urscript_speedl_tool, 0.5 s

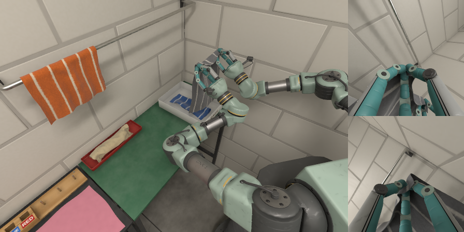R 206 438 846, -55 -44 71, -27 90 34, 0, tips 0 -9 147, 3 4 146, -6 3 148. L 95 425 689, -59 -44 68, 30 -90 -33, 0, tips 0 7 148, 5 -5 147, -4 -7 148. Base. Camera 1625, -2 72 70, 100 3 0

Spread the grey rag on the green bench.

speedl(in_tool([-0.001, 0.000, 0.001, 0.00, 0.00, 0.00]), a=5) # right
rq_move(166) # right
set_thumb([0.000, 0.000, 0.000]) # right
set_index([0.000, 0.000, 0.000]) # right
set_middle([0.000, 0.000, 0.000]) # right
speedl(in_tool([0.001, -0.001, 0.001, 0.00, 0.00, 0.00]), a=5) # left
rq_move(160) # left
set_thumb([0.000, 0.000, 0.000]) # left
set_index([0.000, 0.000, 0.000]) # left
set_middle([0.000, 0.000, 0.000]) # left
set_base([-0.002, 0.003, 0.451])
